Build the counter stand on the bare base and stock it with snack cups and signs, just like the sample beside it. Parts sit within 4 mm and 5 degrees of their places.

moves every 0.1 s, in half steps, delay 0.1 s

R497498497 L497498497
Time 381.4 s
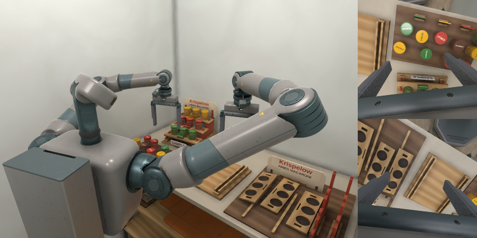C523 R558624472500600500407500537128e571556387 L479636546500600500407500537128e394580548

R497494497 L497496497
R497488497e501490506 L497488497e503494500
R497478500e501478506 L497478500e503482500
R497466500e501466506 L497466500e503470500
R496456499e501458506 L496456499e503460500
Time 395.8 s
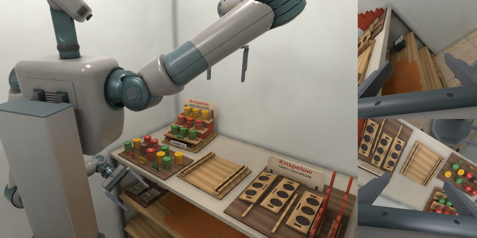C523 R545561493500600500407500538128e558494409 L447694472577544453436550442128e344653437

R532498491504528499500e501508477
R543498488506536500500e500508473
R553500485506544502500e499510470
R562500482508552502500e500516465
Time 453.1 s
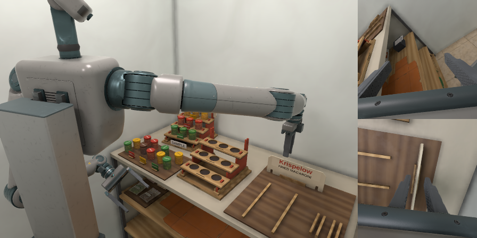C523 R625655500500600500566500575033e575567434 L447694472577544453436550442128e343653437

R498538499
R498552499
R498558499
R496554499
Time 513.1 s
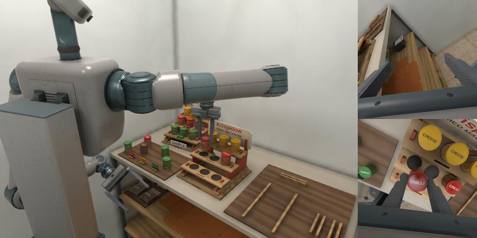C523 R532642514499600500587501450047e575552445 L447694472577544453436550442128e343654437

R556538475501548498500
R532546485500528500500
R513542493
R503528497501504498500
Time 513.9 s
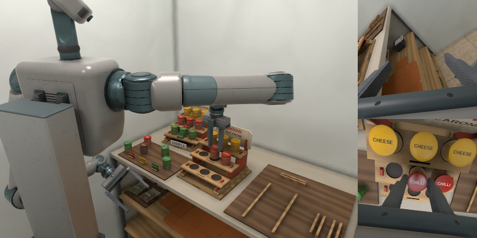C523 R540651511500600500573500432047e576556440 L447694472577544453436550442128e343654437

hold
hold
R496496501
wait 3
R496498499
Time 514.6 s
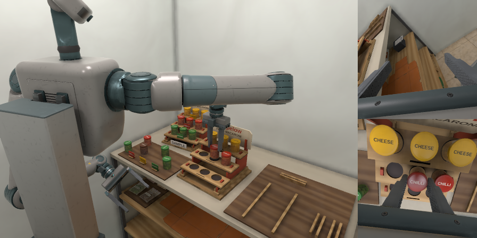C523 R540651511500600500573500432047e576556440 L447694472577544453436550442128e343654437

R496502499
R496506499
R496510499
R496510499
R496510499
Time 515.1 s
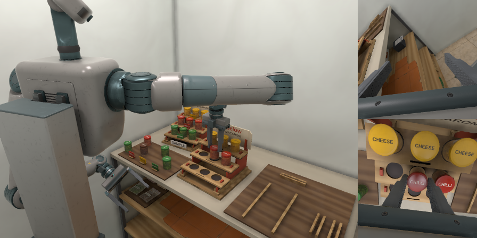C523 R540653511500600500573500432047e576557440 L447694472577544453436550442128e343654437

R498508499
R498508499
R498508499
hold
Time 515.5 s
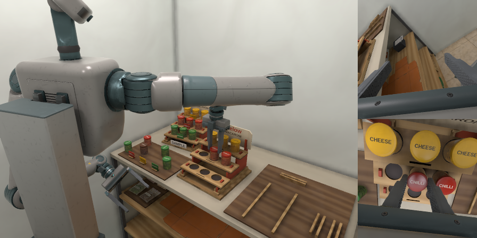C523 R540655511500600500573500432047e576557441 L447694472577544453436550442128e343654437

hold
R496500499
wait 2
R496498499500500500511
R496496499
R496492499
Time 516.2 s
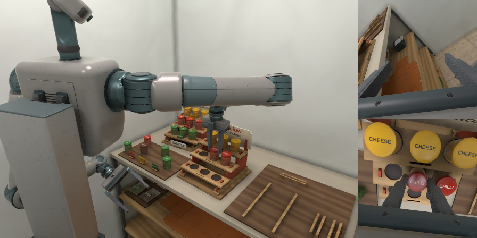C523 R540655511500600500573500432058e576558441 L447694472577544453436550442128e343654437

R496486499
R499474497
R496462501
R482456511e500476515
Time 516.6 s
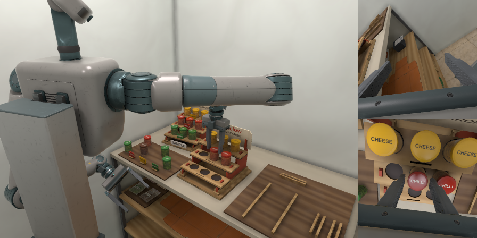C523 R540653511500600500573500432058e576556440 L447694472577544453436550442128e343654437

R462458528e491480541
R434472551500502500500e487486576
R411486571500504500500
R397504581498506499500
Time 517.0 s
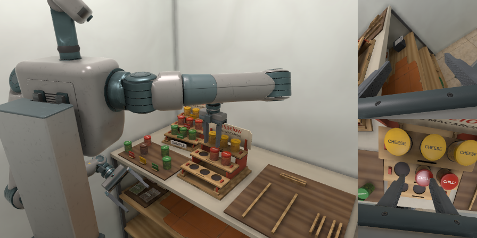C523 R533647517499600500573501432058e574554451 L447694472577544453436550442128e343654437

R392510586
R392514586500504500500e449514631
R391516583502504501500e443516625
R392518584502506501500e435514622
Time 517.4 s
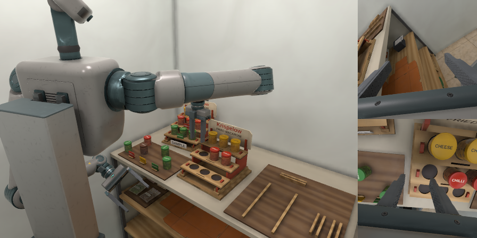C523 R515649532500600499571499430058e566556474 L447694472577544453436550442128e343654437

R392518584502506501500
R392518586
R392518586502504501500
R392520586502504501500
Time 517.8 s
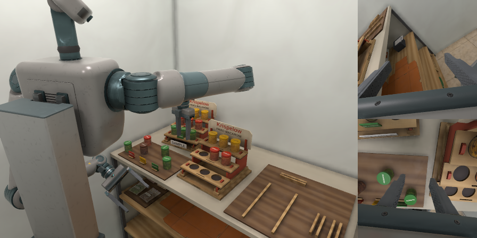C523 R497652547500600499569500427058e553560494 L447694472577544453436550442128e344654437

R392520584502506501500
R392518584e401522591
R392518584503506499500e394520586
R394518586e387522582
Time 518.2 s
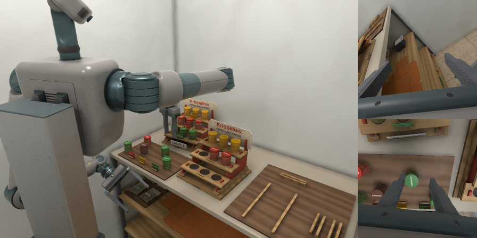C523 R478656563499600499567500425058e536564510 L447694472577544453436550442128e343654437

R392520584503506499500e383528575
R394520585502504501500e381528566
R395520583502504501500
R402522579502504501500
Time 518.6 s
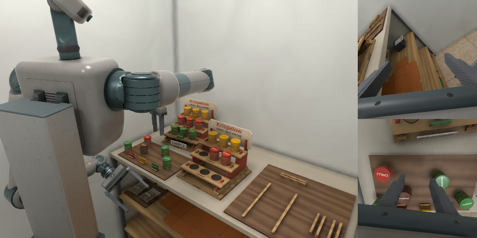C523 R460660578500600499564499423058e515568522 L447694472577544453436550442128e343654437

R414526570502504501500
R436524551
R458522533
R480514517
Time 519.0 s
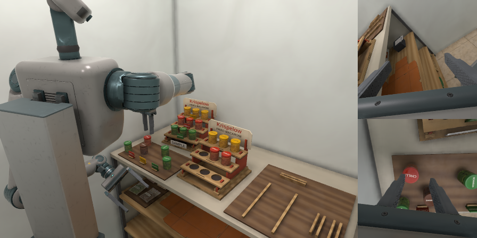C523 R445664589500600499563499422058e498573528 L447694472577544453436550442128e343654437

hold
hold
hold
hold
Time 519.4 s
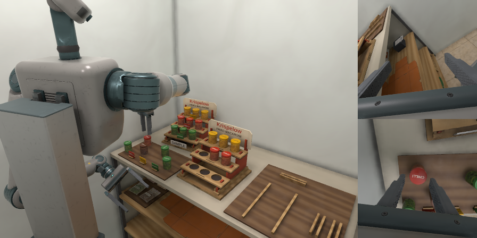C523 R444666591500600500563500422058e496574528 L447694472577544453436550442128e343654437

hold
hold
R503498497
hold
hold
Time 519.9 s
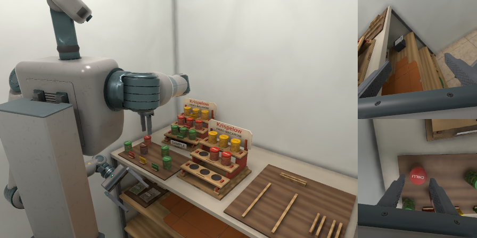C523 R444666591500600500563500422058e497574528 L447694472577544453436550442128e343654437

R501498496
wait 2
R499510497
R499524497
R499540496
